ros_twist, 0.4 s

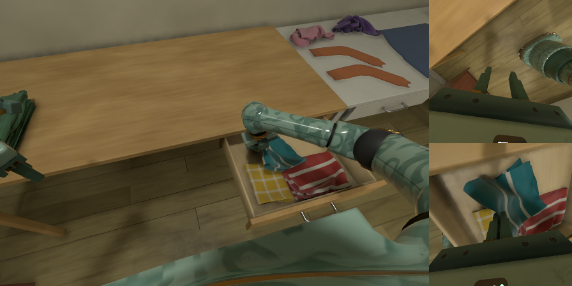R 447 -293 788, -1 -31 -95, -1 -95 31, 4. L 419 351 992, 0 1 -100, -71 -71 0, 39. Base. Head -15 56. Camera 124 -18 1395, 54 -14 -83, -26 -97 0

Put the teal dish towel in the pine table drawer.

right_twist: {linear: {x: -0.001, y: 0.060, z: -0.094}, angular: {x: 0.04, y: 0.00, z: 0.02}}
right_gripper: {position: 0.003}
left_twist: {linear: {x: 0.000, y: 0.000, z: 0.000}, angular: {x: 0.00, y: 0.00, z: 0.00}}
left_gripper: {position: 0.039}
cmd_vel: {linear: {x: 0.000, y: 0.000}, angular: {z: 0.000}}
head: {pan: 0.00, tilt: 0.00}
